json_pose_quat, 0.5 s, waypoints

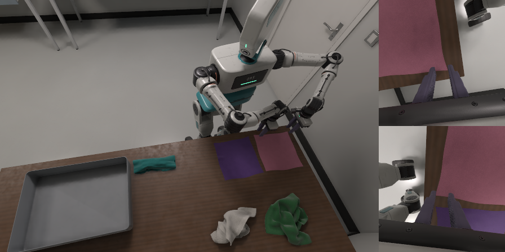R 339 88 862, 4 -1 -100, 97 -23 4, 30. L 386 293 861, 3 -1 -100, -97 23 -3, 30. Base. Camera 688 -613 1888, -46 24 -86, 37 93 6
{"right": {"position": [0.339, 0.088, 0.862], "rotation": [0.015, 0.783, 0.622, 0.012], "gripper": 0.030}, "left": {"position": [0.386, 0.293, 0.861], "rotation": [0.008, -0.620, 0.784, -0.012], "gripper": 0.030}, "base": [0.000, 0.000, 0.000]}

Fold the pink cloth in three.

{"right": {"position": [0.340, 0.091, 0.814], "rotation": [0.014, 0.785, 0.619, 0.011]}, "left": {"position": [0.387, 0.293, 0.813], "rotation": [0.009, -0.620, 0.784, -0.013]}}
